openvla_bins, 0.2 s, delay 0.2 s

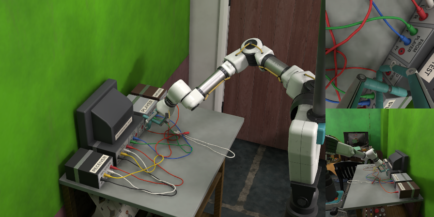R -65 92 2379, -47 58 66, -78 -63 -1, 30, tips 0 53 154, 5 2 199, -5 2 198. Base. Camera 1454, -1 -83 -56

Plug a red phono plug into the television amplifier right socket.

133 135 144 134 121 136 40 128 128 128 128 128 128 128 128 128 128 128 128
